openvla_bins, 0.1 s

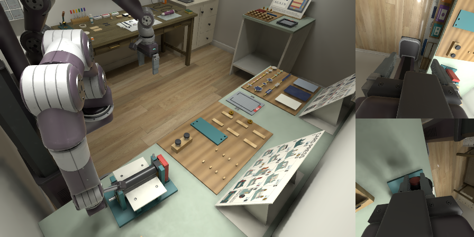R -284 275 724, -28 42 86, -51 -83 24, 29. L -139 -245 1019, -5 72 69, 70 52 -49, 94. Base. Camera 1679, 5 -72 -69

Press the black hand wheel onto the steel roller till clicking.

128 128 128 128 128 128 52 128 128 128 128 128 128 255 128 128 128
